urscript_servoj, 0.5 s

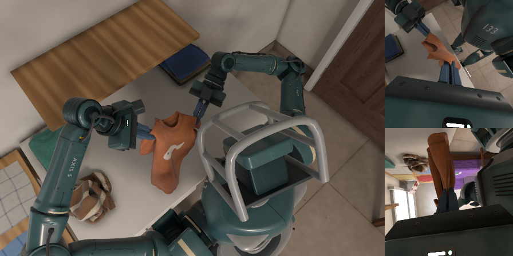R joints 72 56 -52 124 134 -68 132, 305 -66 1073, -28 82 -50, -93 -37 -9, 3. L joints 139 45 -99 100 -21 90 -70, 304 101 1211, -27 -50 -82, -74 66 -16, 2. Torso joints 323. Base. Camera 4 227 1891, 32 -30 -90, -67 -74 1
servoj([1.2526, 0.9725, -0.9081, 2.1614, 2.3351, -1.1916, 2.3075]) # right
rq_move(249) # right
servoj([2.4303, 0.7934, -1.7258, 1.7533, -0.3729, 1.5691, -1.2283]) # left
rq_move(249) # left
set_torso([0.323])
set_base([0.000, 0.000, 0.0000])

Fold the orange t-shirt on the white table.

servoj([1.4813, 1.0185, -0.8981, 2.2282, 2.2379, -1.2794, 2.5935]) # right
rq_move(255) # right
servoj([2.5437, 0.8985, -1.7647, 1.9158, -0.4843, 1.4560, -0.9583]) # left
rq_move(255) # left
set_base([0.000, 0.000, -0.0001])
